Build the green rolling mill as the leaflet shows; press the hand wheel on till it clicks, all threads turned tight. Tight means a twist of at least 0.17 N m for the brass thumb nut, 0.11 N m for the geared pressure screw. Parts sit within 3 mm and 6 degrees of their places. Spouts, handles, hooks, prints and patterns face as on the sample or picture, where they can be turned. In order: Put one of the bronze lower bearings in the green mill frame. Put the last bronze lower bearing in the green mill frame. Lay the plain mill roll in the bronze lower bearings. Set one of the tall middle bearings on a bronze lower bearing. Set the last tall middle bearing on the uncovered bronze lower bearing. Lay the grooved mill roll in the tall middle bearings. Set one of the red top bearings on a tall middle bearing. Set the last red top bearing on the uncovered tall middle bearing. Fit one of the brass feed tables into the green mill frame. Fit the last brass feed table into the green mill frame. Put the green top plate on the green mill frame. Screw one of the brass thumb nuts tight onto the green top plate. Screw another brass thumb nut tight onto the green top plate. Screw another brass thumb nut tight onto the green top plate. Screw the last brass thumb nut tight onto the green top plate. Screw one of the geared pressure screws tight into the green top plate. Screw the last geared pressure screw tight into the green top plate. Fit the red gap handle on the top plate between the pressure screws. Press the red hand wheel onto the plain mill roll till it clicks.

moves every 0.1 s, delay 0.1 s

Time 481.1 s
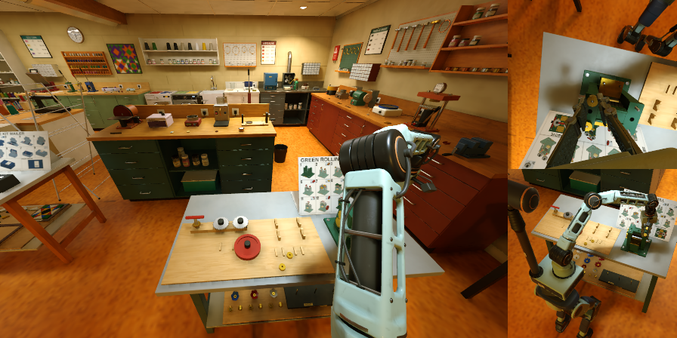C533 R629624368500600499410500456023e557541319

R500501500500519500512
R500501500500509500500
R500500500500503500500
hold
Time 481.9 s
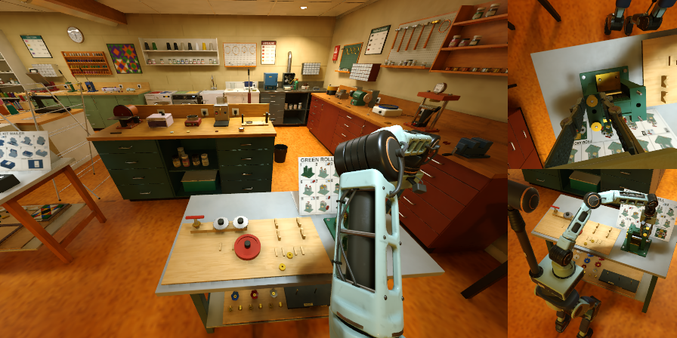C533 R628624368500600500401500483035e556541319

R501500500500451500500
R501499500500446500500
R500500500500446500500e506495494
R499500500500447500500
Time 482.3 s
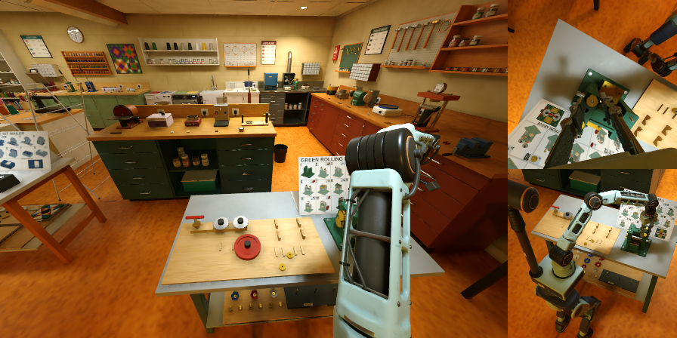C533 R629624368500600499439499421035e559539316

R500500500500447500500
R500500500500446500500
R500500500500446500500
R500499500500447500500
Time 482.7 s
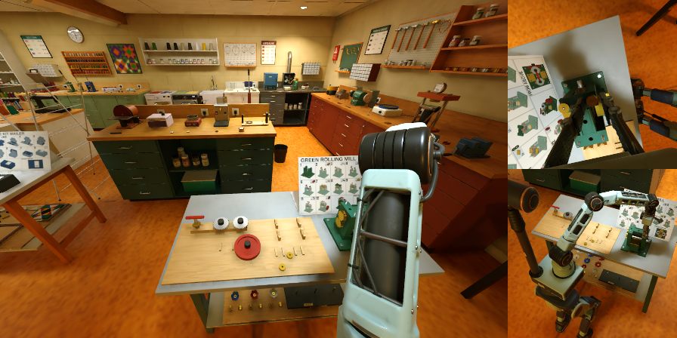C533 R629625368500600499516499401035e562536313

R500499500500447500500
R500500500501447500500
R500500500500448500500
R500500500500447500500
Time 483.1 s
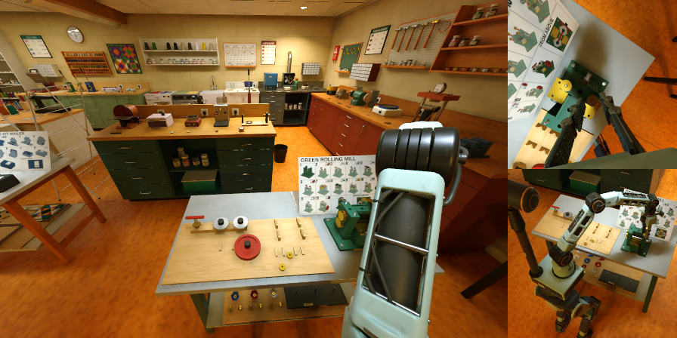C533 R629624368500600499577499436035e566534309

R500500500500447500500
R500500500500447500500
R500500500500446500500e506499495
R500500500500446500500
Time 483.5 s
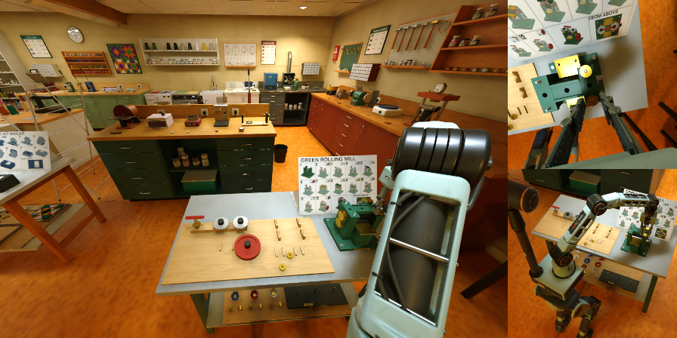C533 R629624368500600499598500521035e571533306

R500500500500448500500
R500500500500448500500
R500500500500448500500
R500500500501453500500
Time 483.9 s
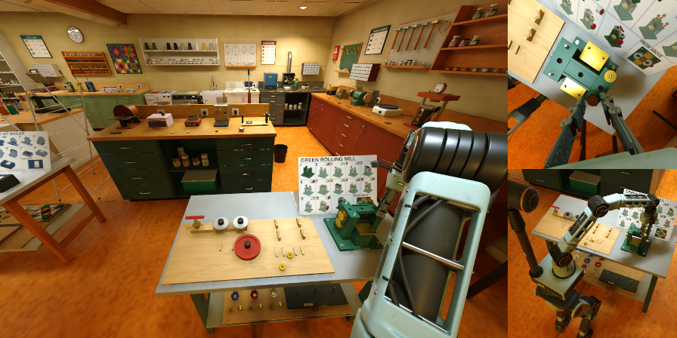C533 R629624368500600499561501579035e574533303

R500500500501460500500
R500500500500471500500
R500500500500481500481
R500500500500490500500
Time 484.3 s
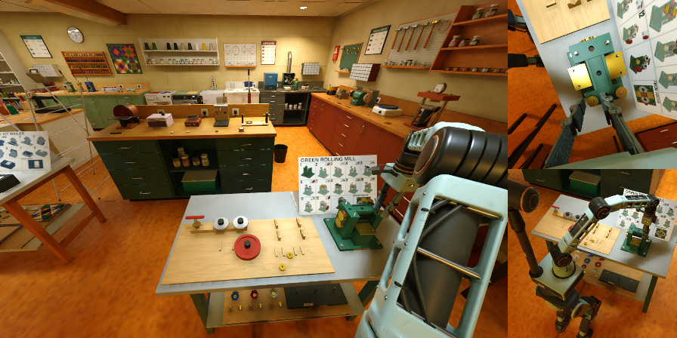C533 R629624368500600500495500600035e577533301

hold
hold
hold
hold
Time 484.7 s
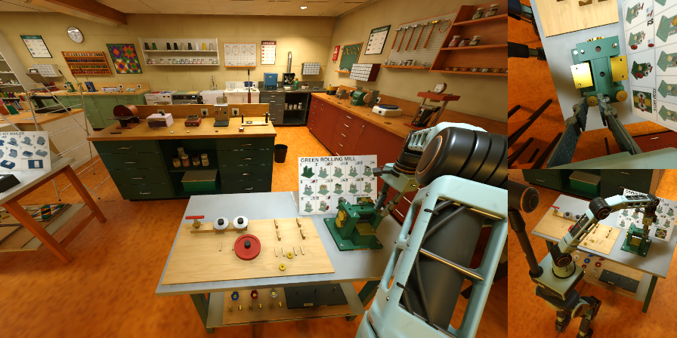C533 R629624368500600500486500599023e577533300

hold
R500500500500514500490
R500500500500529500500
R500500500500541500500
R500500500500550500500
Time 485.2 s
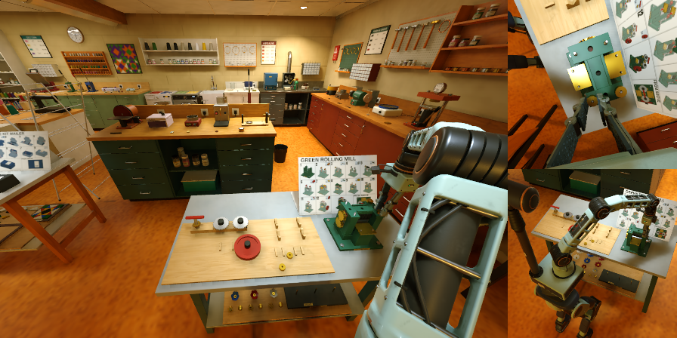C533 R629624368500600500507500600022e576533301

R500500500500553500500
R500500499500555500500
R500500499500554501500
R500500499500554501500e490503510
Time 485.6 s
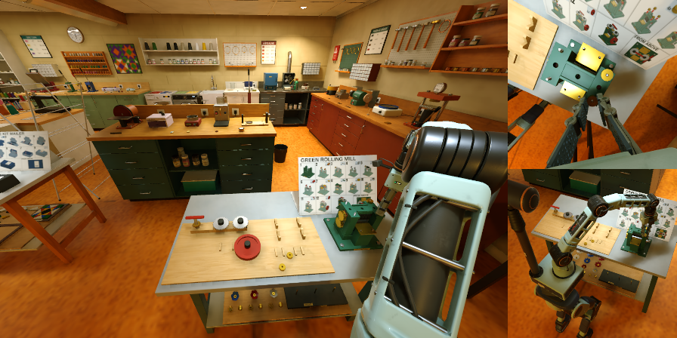C533 R629624368500600500569500572022e573533304

R500500499499555500500
R499500499499555500500
R499500499499554501500
R499501499499554501500
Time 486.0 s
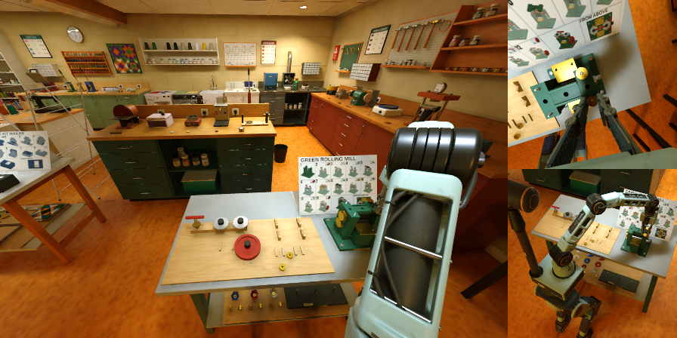C533 R629624368500600500599500488022e568534307

R499501499500554501500
R499501499500555501500
R499501499500555501500
R499501499499554501500
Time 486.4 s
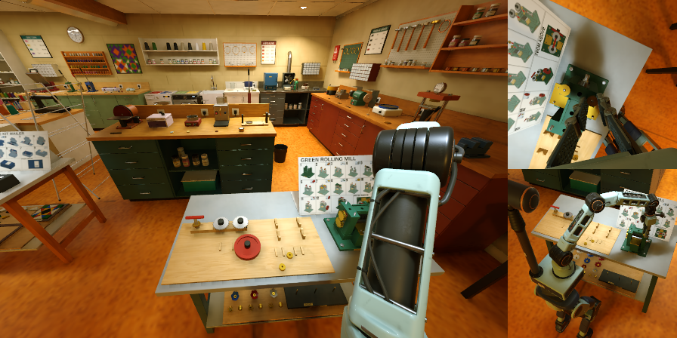C533 R629624368500600500567500425022e565535311

R499501499499554501500
R499501499500554500500
R499501500500555500500e489507511
R499501500499553501500
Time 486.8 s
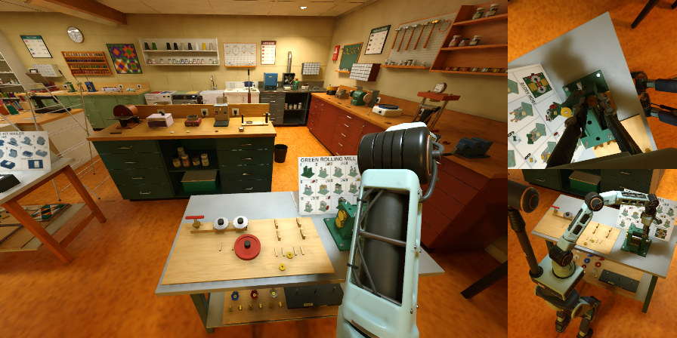C533 R629624368500600500480500402022e561537314

R499501500499548501500
R499501500500540500500
R499501500500533500500
R499501500500527500500
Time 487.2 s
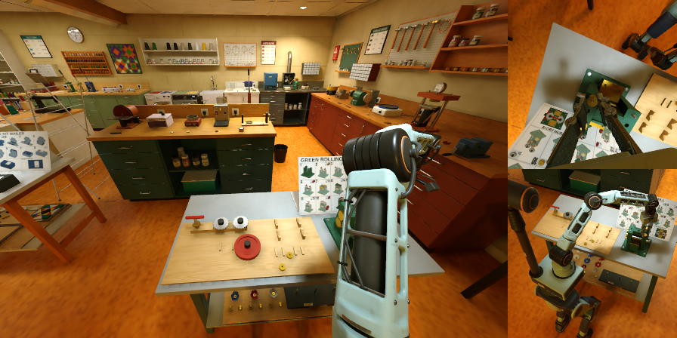C533 R629624368500600500425500434022e558540318

R499500500500526500500
R499500500499525500500
R500500500500525500500
R500500500500525500500
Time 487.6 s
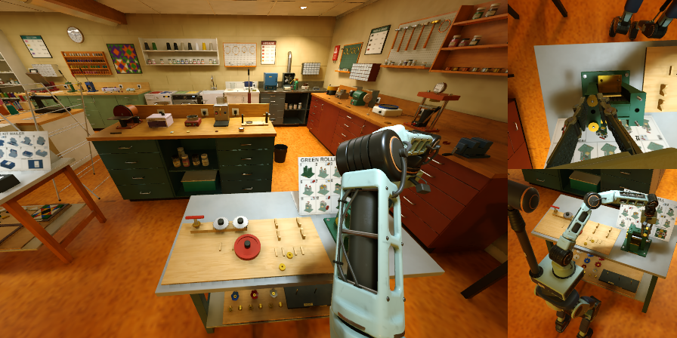C533 R629624368500600500404500471022e556541319

R500500501500525500500
R500500501500525501500
R500501500500525501500
R500501500500525500500e495506506
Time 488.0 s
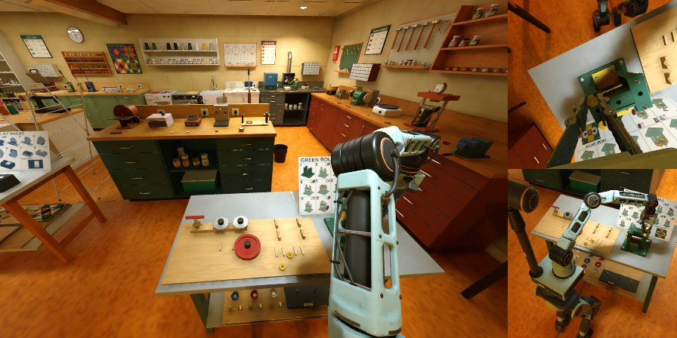C533 R629624368500600500400500509022e555543321

R500500500500494500500
hold
R500500500500492500500
hold
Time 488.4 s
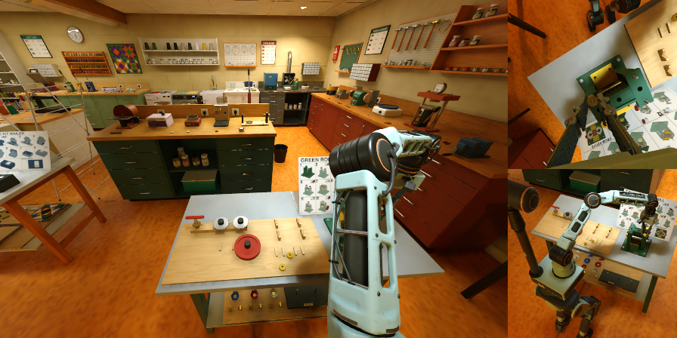C533 R629624368500600500402500518022e555544322

hold
R500500500500499500510
hold
hold
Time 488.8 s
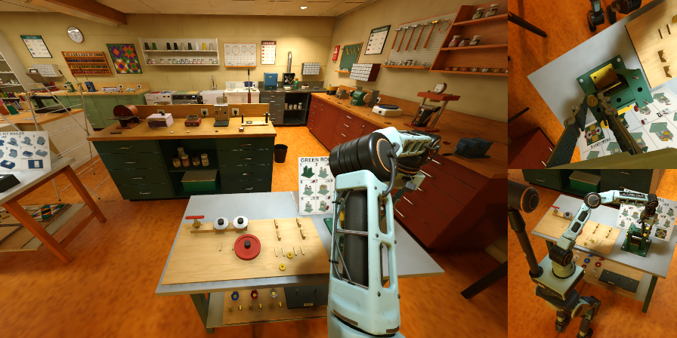C533 R629624368500600500401500517030e555543322

hold
R500498500
R500493500500499500500
R497486499500497500500
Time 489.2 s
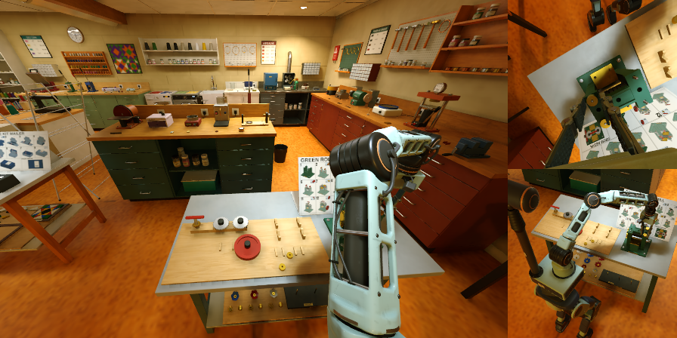C533 R629624368500600500401500517033e555543321

R490481496500492500500
R480482493500485500504
R470492490500477500500
R464501488500472500500
